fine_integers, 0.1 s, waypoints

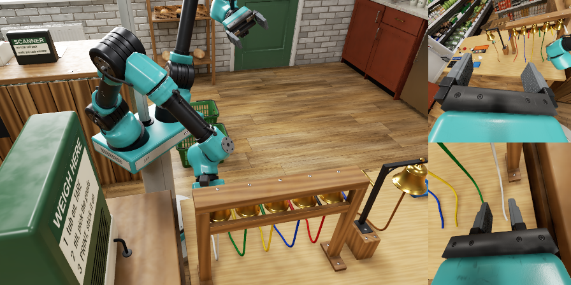R 646 -325 925, 59 -53 -61, -67 -74 0, 33. L 490 88 1325, 90 -40 -20, -44 -76 -48, 94. Camera 1001 -766 1619, -49 63 -60, 79 61 -1
64615,-32467,92462,23938,-9183,11735,3342,49042,8801,132516,-21348,10665,-19502,9400

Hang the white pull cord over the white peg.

64675,-32547,92461,23938,-9185,11741,3042,49041,8806,132512,-21349,10665,-19501,9400
